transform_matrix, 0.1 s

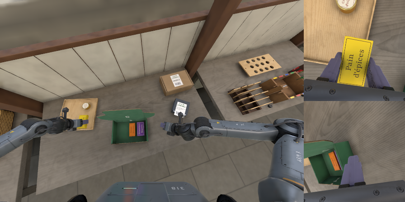R 312 -73 140, 27 49 -83, -11 -84 -53, 0. L 340 502 102, 26 2 -96, 6 -100 0, 53. Base. Head 0 69. Camera 216 0 840, 36 0 -93, 0 -100 0
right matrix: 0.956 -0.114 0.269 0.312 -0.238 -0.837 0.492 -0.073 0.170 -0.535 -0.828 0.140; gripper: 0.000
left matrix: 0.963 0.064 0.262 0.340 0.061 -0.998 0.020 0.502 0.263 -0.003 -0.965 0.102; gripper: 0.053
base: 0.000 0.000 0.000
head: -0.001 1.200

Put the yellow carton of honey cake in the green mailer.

right matrix: 0.956 -0.113 0.270 0.312 -0.238 -0.837 0.492 -0.072 0.170 -0.535 -0.828 0.140
left matrix: 0.963 0.068 0.261 0.314 0.065 -0.998 0.019 0.447 0.262 -0.001 -0.965 0.111; gripper: 0.049
